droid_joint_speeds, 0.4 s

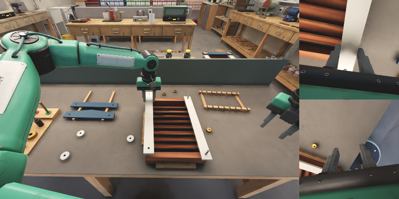R joints 118 73 -107 123 -79 94 -85, 453 -363 179, 1 -1 -100, -71 -71 0, 45. L joints 106 26 -111 92 107 -77 -110, 610 99 106, -4 -2 -100, -17 99 -1, 37. Torso joints 604. Base. Head 10 42. Camera 138 13 541, 73 13 -67, 17 -99 0

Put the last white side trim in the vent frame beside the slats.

[0.00, 0.00, 0.00, 0.00, 0.00, 0.00, 0.00, 0.59, -0.01, 0.01, -0.01, 0.03, -0.05, 0.03, 0.00, 0.75, 0.000, 0.000, 0.000, 0.000, 0.00, 0.00]
